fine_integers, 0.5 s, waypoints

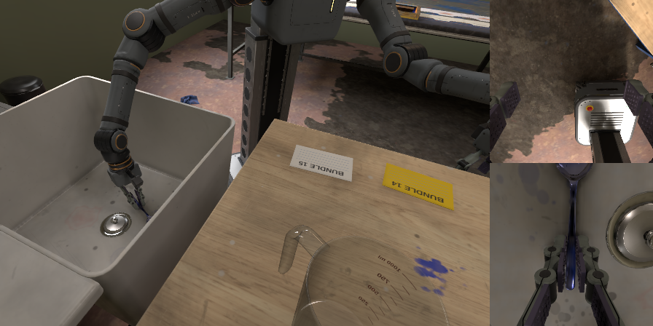R 262 -618 24, 17 7 -98, 39 -92 0, 9. L 641 216 239, 0 0 -100, 0 -100 0, 106. Camera 883 -523 717, -67 29 -68, 36 93 5
26163,-61835,2446,-30290,-6095,-2835,926,64058,21597,23921,-31393,13,30,10598

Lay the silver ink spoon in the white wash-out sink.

26160,-61784,2254,-30314,-6088,-2838,3630,64066,21684,23919,-31399,13,21,10600
